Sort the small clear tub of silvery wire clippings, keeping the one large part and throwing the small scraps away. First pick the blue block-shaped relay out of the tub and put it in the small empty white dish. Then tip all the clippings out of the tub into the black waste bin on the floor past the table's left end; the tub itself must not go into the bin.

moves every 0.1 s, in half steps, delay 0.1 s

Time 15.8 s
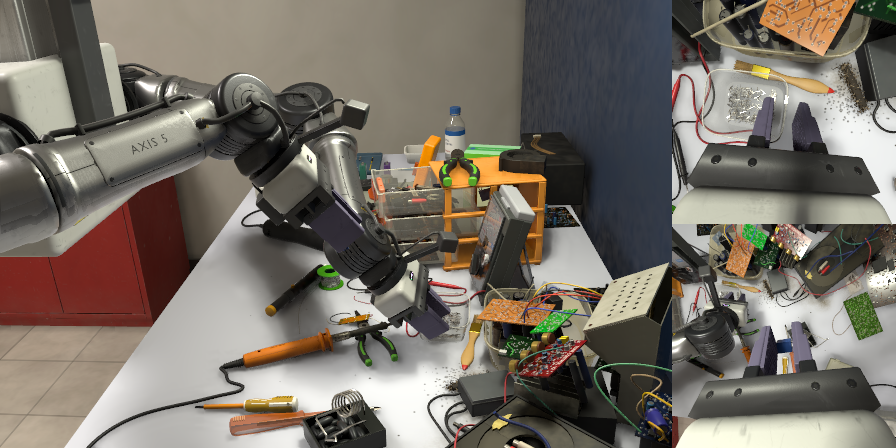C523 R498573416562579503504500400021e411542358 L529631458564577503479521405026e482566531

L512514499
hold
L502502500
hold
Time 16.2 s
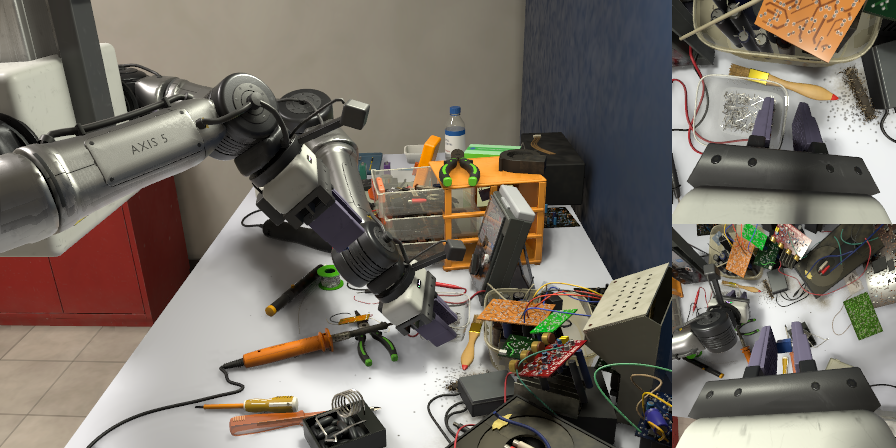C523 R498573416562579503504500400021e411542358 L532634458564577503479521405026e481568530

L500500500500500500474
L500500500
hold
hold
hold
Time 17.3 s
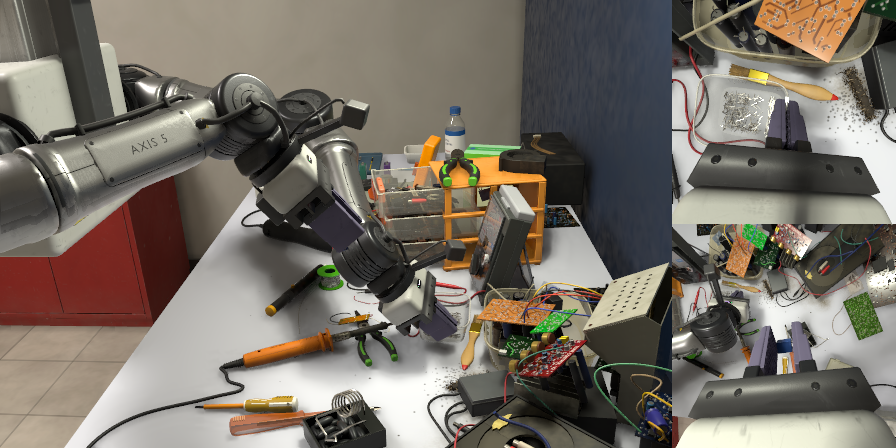C523 R498573416562579503504500400021e411542358 L532634458564577503478521405002e481568530

L496464502
L496448502
L494438503
L489422507e508442521
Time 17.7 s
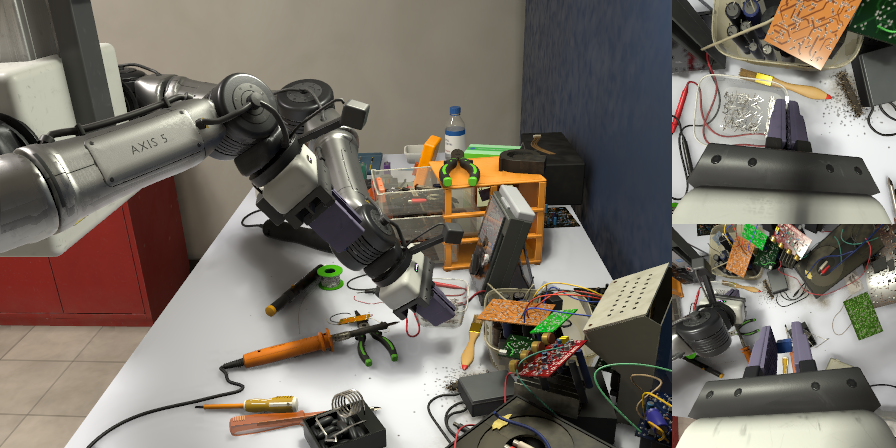C523 R498573416562579503504500400021e411542358 L531626458564577502478521405002e482564531

L487408509500502500500
L487400509
L489398511500502502500
L487398511
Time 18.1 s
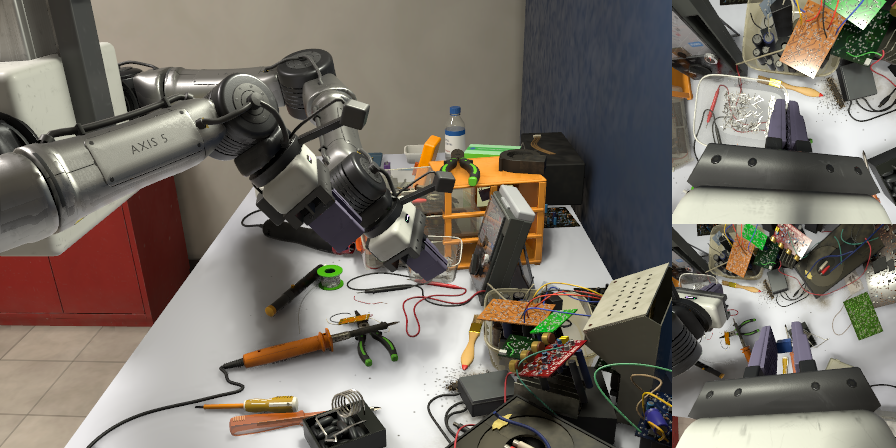C523 R498573416562579503504500400021e411542358 L528606460564577501477521405002e484551536

L486400515500502500500
L483404526500504500500e496434538
L481410542
L477426562500502500500
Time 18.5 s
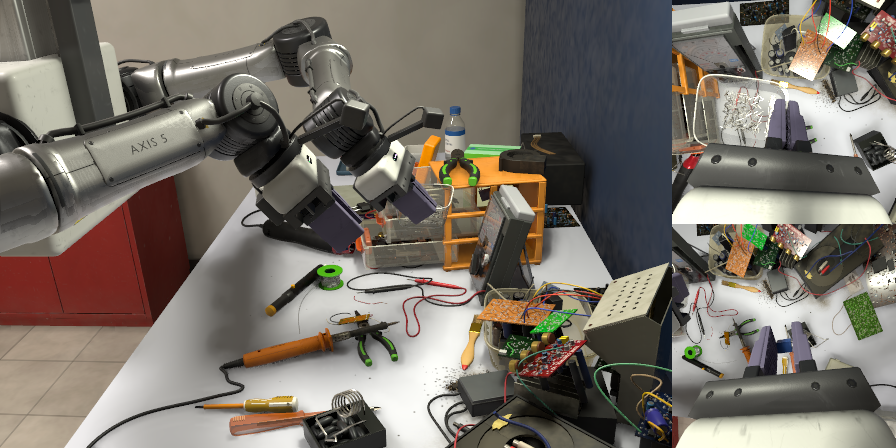C523 R498573416562579503504500400021e411542358 L525585465564577500475520405002e484538543

L477446580500502500500
L476464592500504500500
L477478598
L477488600502502502500
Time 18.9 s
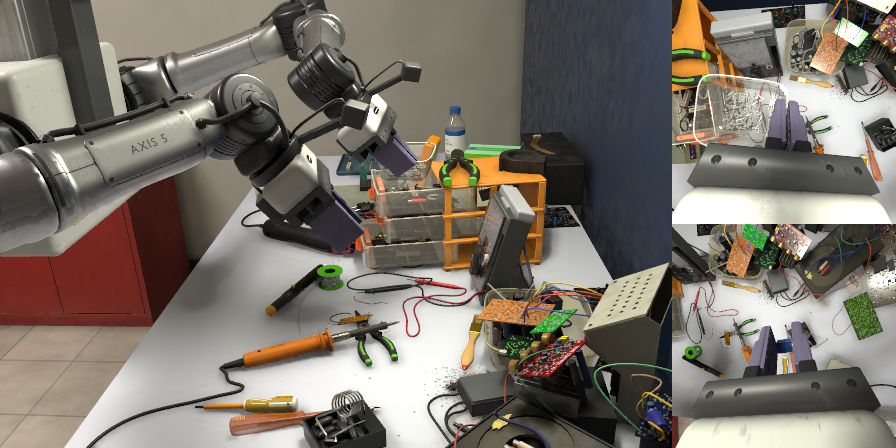C523 R498573416562579503504500400021e411542358 L520574482564577498473520406002e483529561

L477492600
L477492600500502500500e473490602
L477492600500502500500
L480492594
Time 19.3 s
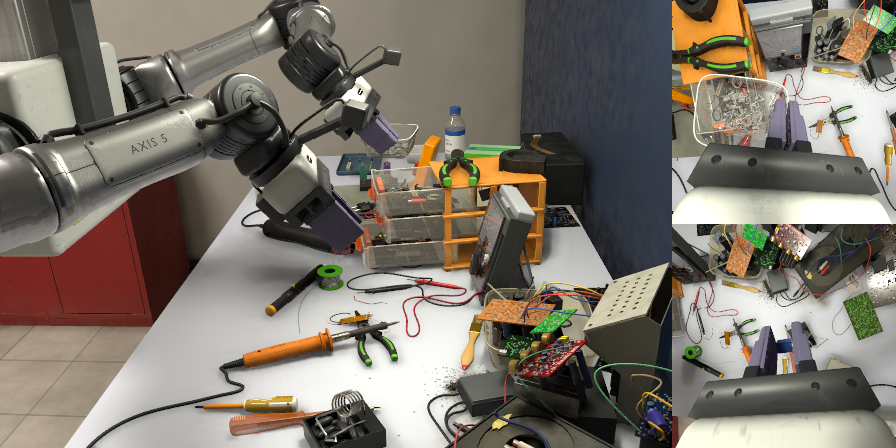C523 R498573416562579503504500400021e411542358 L515571503564577497471520406002e479527583

L483494585
L487494563500502500500
L492498539
L496500518
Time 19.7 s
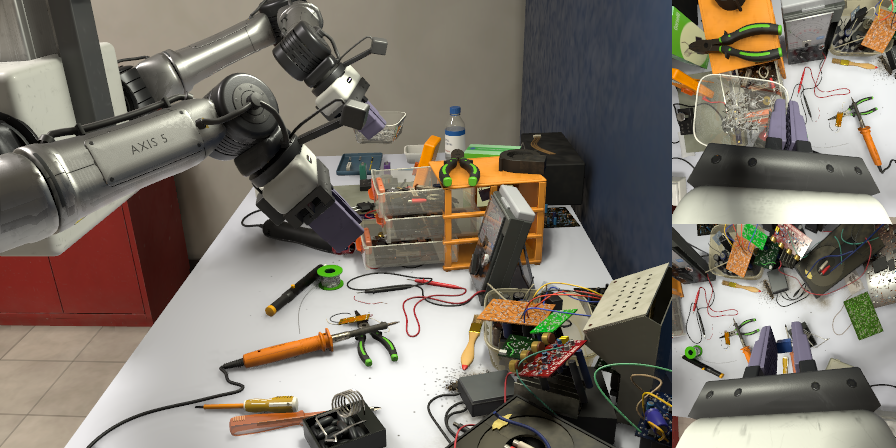C523 R498573416562579503504500400021e411542358 L512570519564577496470520407002e472528601

L499500506
hold
hold
L500500500
B500503500
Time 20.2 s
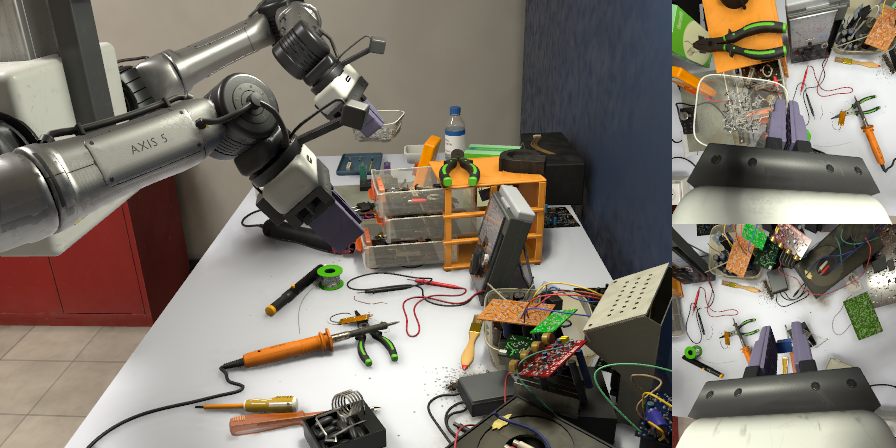C523 R498573416562579503504500400021e411542358 L512570521564577496470520407002e471528603

B500508500
B500513500
B500518500
B500524500
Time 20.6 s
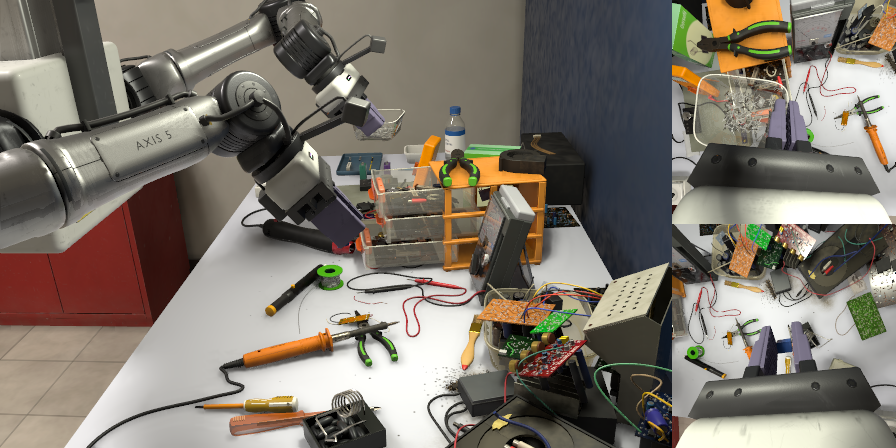C523 R498573420562579503504500400021e412542361 L512570524564577496470520407002e472528606

B499529500
B499534501
B500539501
B500544500
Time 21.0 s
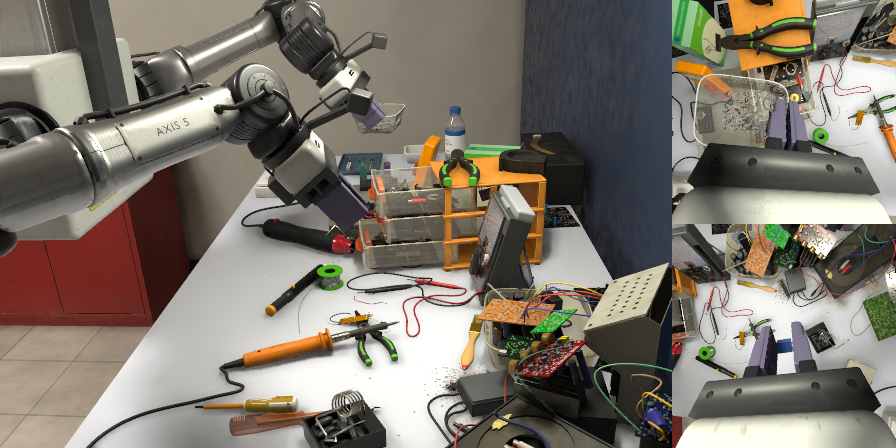C523 R500573433561579503504500400021e413542372 L514570537564577496470520407002e473528618

R502500502 B499548500
B499552501
B499555501
B500559500
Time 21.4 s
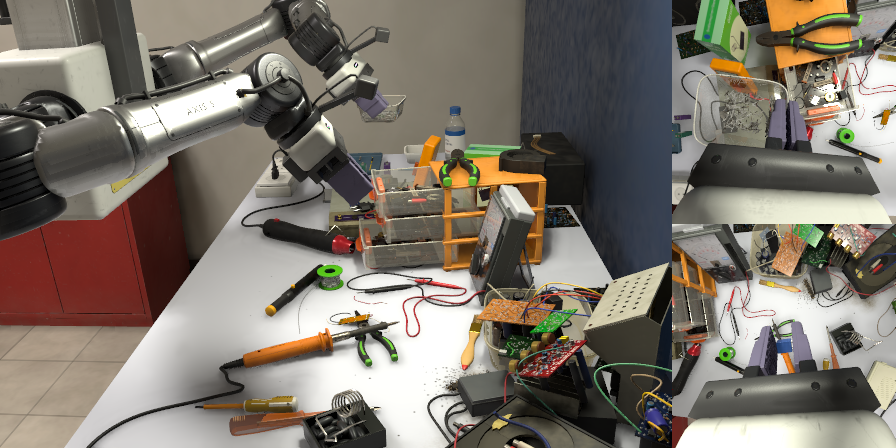C523 R503573454561579503505500400021e416542392 L516570558564577496470520407002e476528638

B500563500
B499566501
B499568501
B499570501
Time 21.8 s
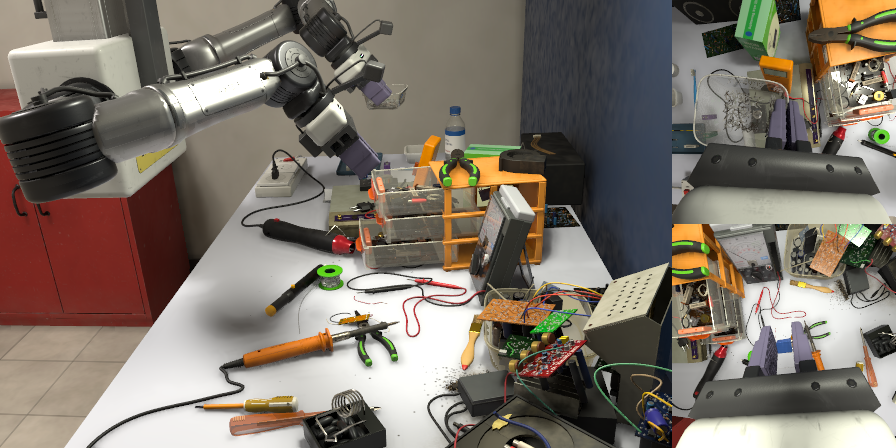C523 R507573481562579503505500400021e420542419 L520570586564577496471520407002e479528664

B499572500
B500574501
B500575501
B499575501
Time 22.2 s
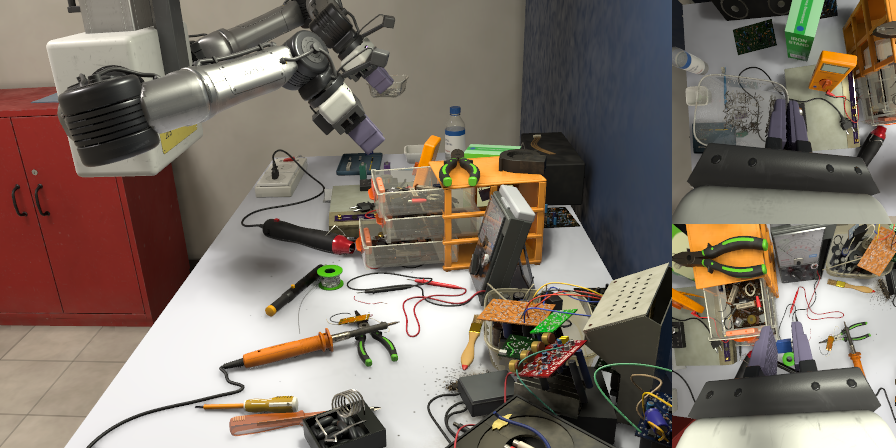C523 R511573513562579503505500400021e425542449 L525570617564577497471520407002e483528695

B499576500
B500576500
B500575501
B499574501
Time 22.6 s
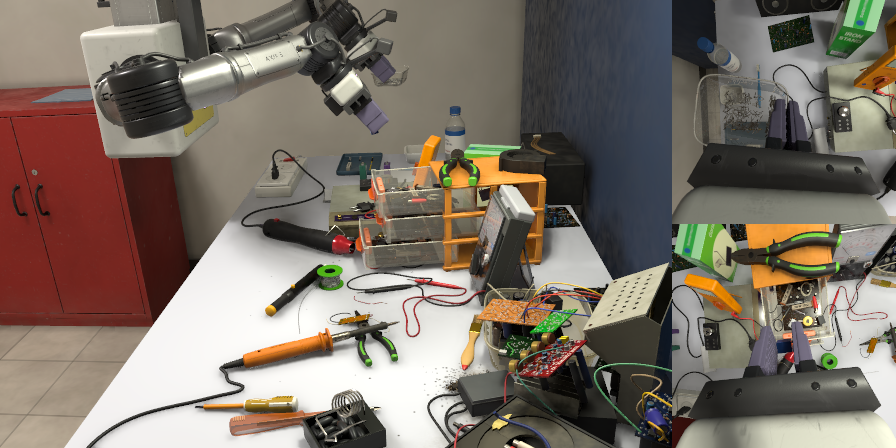C523 R515573545562579503505500400021e429542482 L529570649564577497471520407002e487528727

B499573501
B500572501
B500570501
B500567500
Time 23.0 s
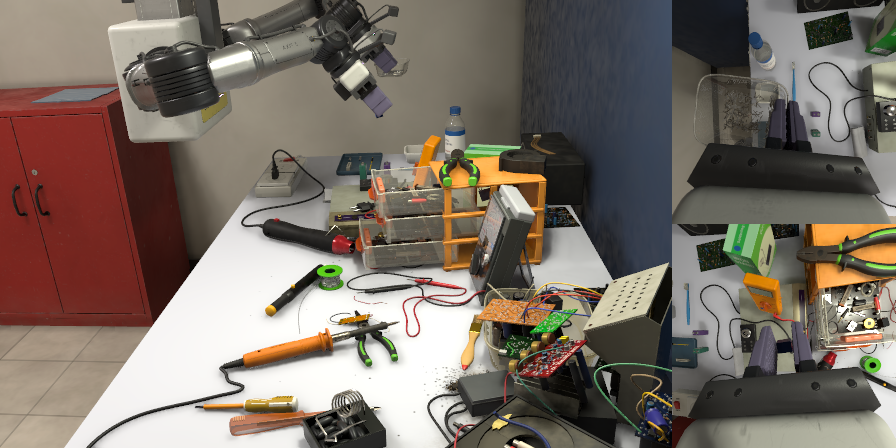C523 R520573576562579503505500400021e434542513 L533570681564577497471520406002e491528759

B500564500
B500562501
B500558501
B500554501
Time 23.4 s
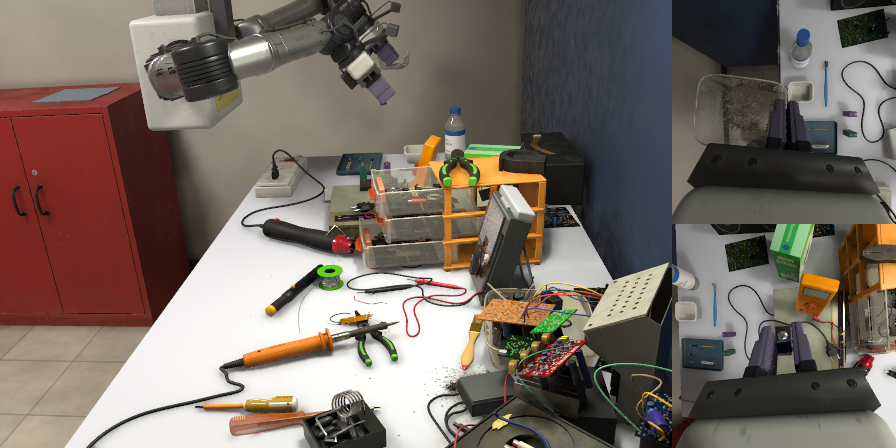C523 R524573604562579503506500400021e438542541 L537570708564577497471520406002e495528787

B500550500
B500547500
B500542500
B500537501
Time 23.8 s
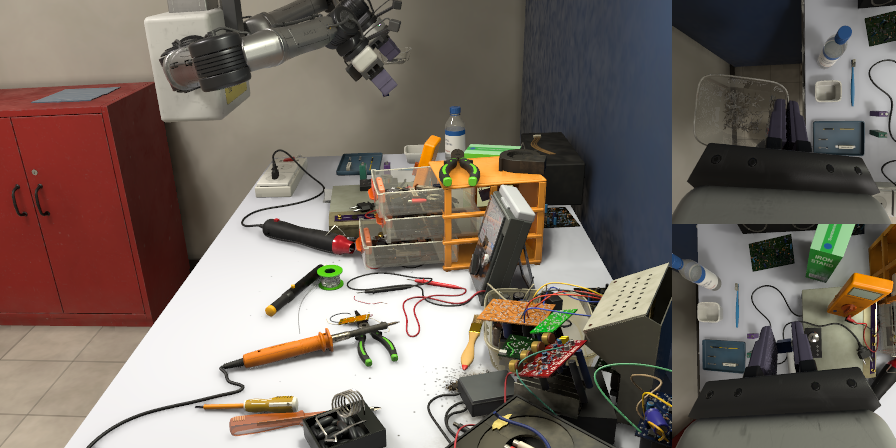C523 R527573625562579504506500400021e441542562 L539570729564577497471520406002e497528808

B500532501
B500527500
B500522500
B500516500
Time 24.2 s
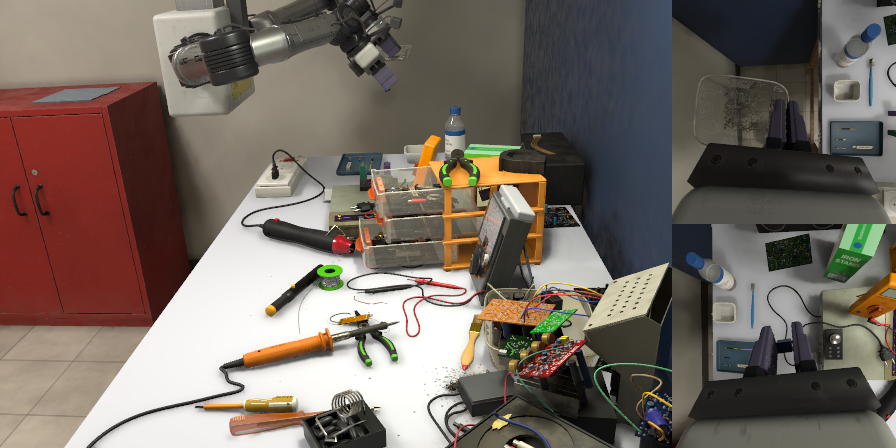C523 R529573638562579504506500400021e443542576 L541570742564577497471520406002e499528823

B500511500
B500506500
hold
hold
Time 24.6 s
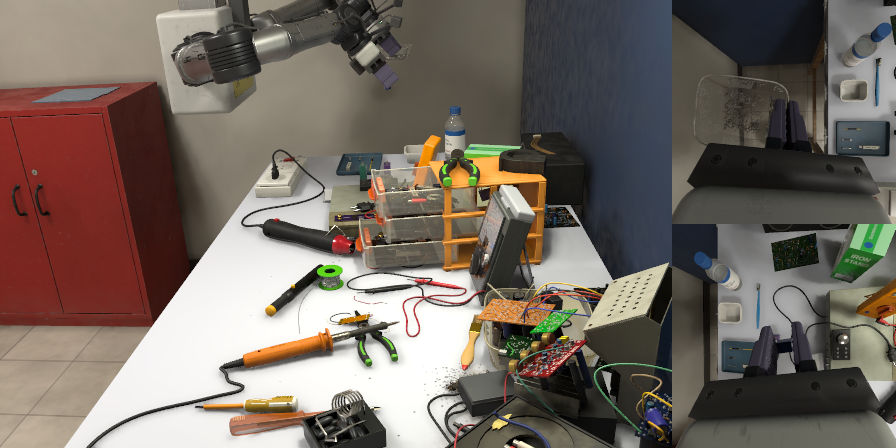C523 R529573642562579504506500400021e444542582 L542570746564577497471520406002e500528828

R500500502
R504506517
R508512535500502502500
R511518558500506504500
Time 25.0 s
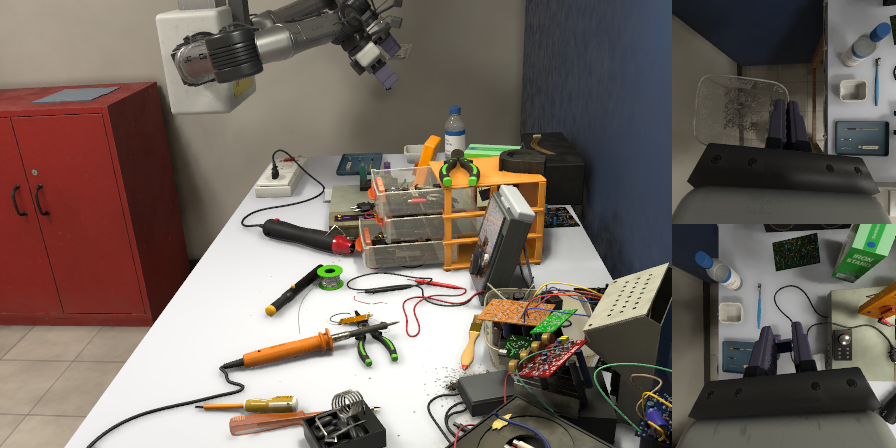C523 R530574644561579504506500400021e445542582 L542570746564577497471520406002e500528828

R515524576501506506500
R519530589499506506500
R521532595499506506500
R518532597501508506500e582494568
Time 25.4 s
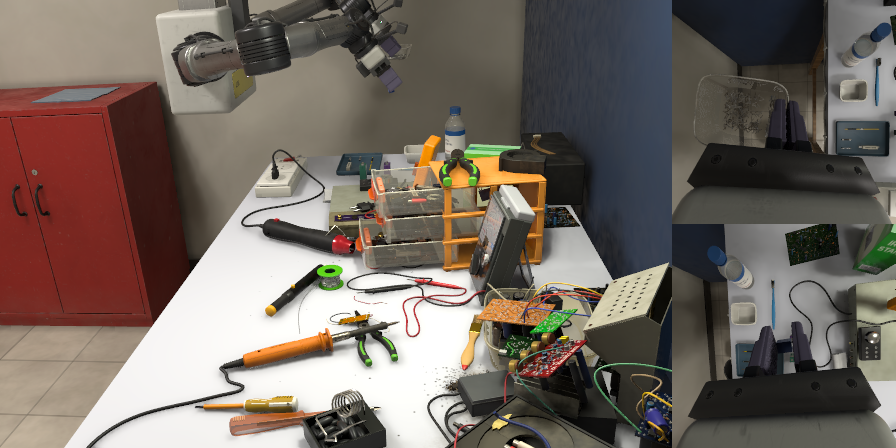C523 R533579660558581501501500400021e459541590 L542570746564577497472520406002e500528828

R519532595501508506500e578494574
R519538591499506506500
R520548585499506508500
R518558571501508506500
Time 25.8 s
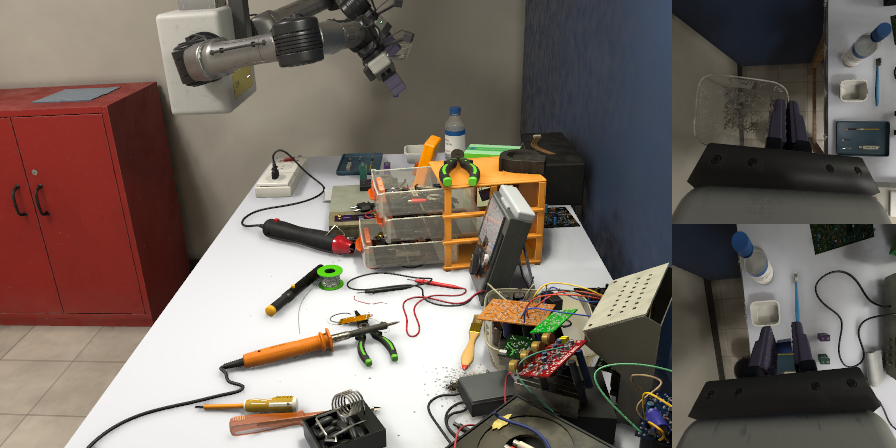C523 R538587680554584498496500400021e476541606 L542570746564577497472520406002e500528828

R516566554501508506500
R514574536501506506500
R515580526499506506500
R514580520500506504500
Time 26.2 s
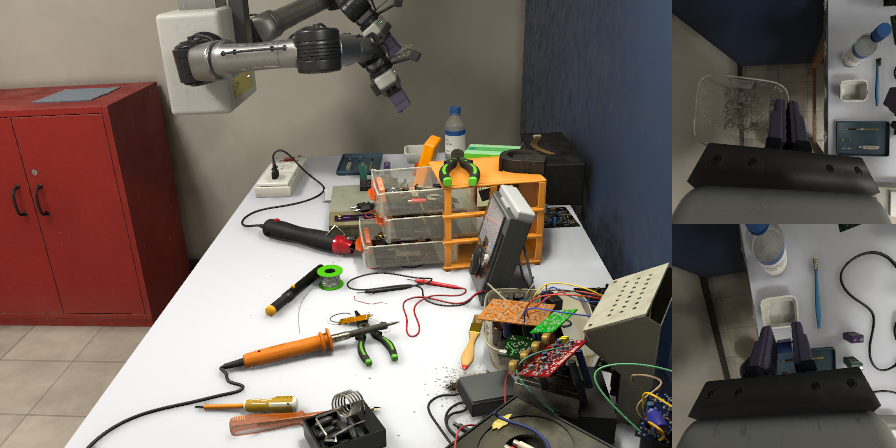C523 R541602691549587495490500400021e486548618 L542570746564577497472520406002e500528828

R512574516500504504500
R507558511502502504500
R505538507502502502500e506514513
R504518502500502500500e503502506
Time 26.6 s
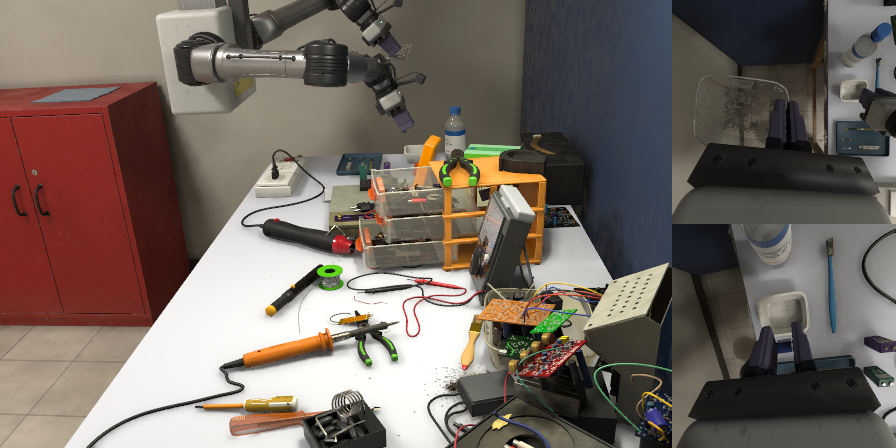C523 R544616694546588494487500401021e490557623 L542570746564577497472520406002e500528828

hold
hold
hold
R508514499
R518530498
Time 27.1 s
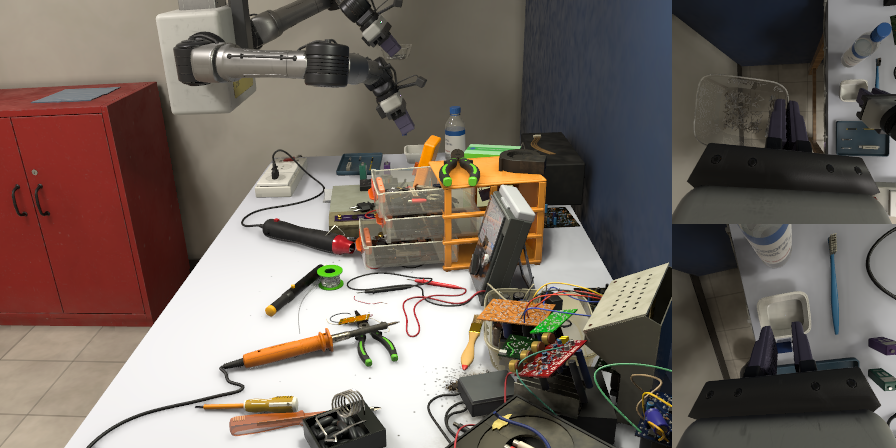C523 R544617694547588494487500401021e490557624 L542570746564577497471520406002e500528828

R524544499
R526546499500502500500
R518542498
R510534499
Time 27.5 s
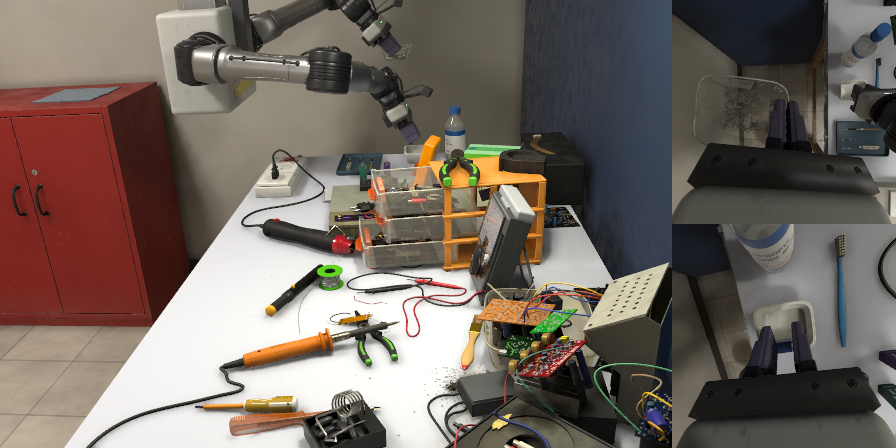C523 R549625694546588493486500401021e491562627 L542570746564577497472520406002e500528828

R504532499
R502530500
R502526500
R502524500500500500510
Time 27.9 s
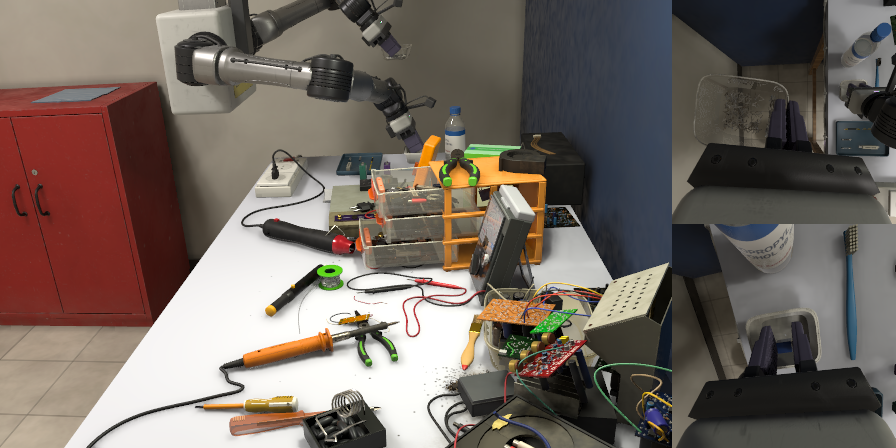C523 R550633693546588493486500401021e492566628 L542570746564577497472520406002e500528828

R502514500500500500509
hold
hold
hold
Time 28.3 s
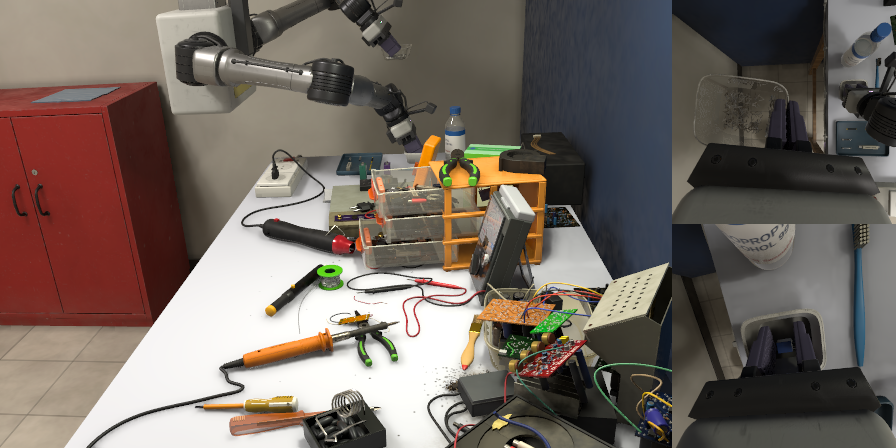C523 R551636694546588493486500401030e492568629 L542570746564577497471520406002e500528828

hold
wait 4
R496484500 L500518504
R494466499 L497540510500498500500
R492448499 L494570517500494500500
